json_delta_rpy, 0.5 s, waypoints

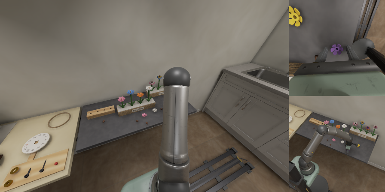R 462 -294 21, 0 0 -100, -98 -19 0, 62. Base. Camera 13 120 665, 73 -27 -63, -35 -94 0

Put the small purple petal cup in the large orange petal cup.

{"arm": {"position": {"x": -0.9, "y": 1.9, "z": 4.5}, "grip": 0.34}, "base": {"forward": 0.0, "left": 0.3, "turn_left": 0.0}}
